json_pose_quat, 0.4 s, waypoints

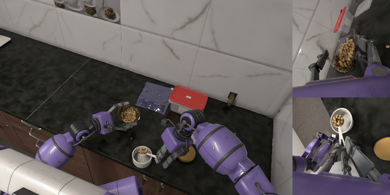R 291 -402 112, 3 37 -93, 5 -93 -37, 13. L 568 -350 99, 26 -94 -21, -67 -1 -75, 88. Camera -83 -146 942, 63 -28 -73, -36 -93 5
{"right": {"position": [0.291, -0.402, 0.112], "rotation": [0.188, -0.982, -0.023, -0.022], "gripper": 0.013}, "left": {"position": [0.568, -0.350, 0.099], "rotation": [0.136, 0.363, -0.689, 0.612], "gripper": 0.088}}

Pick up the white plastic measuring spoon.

{"right": {"position": [0.293, -0.393, 0.122], "rotation": [0.224, -0.968, 0.078, 0.082], "gripper": 0.000}, "left": {"position": [0.557, -0.313, 0.099], "rotation": [0.245, 0.433, -0.670, 0.551], "gripper": 0.070}}
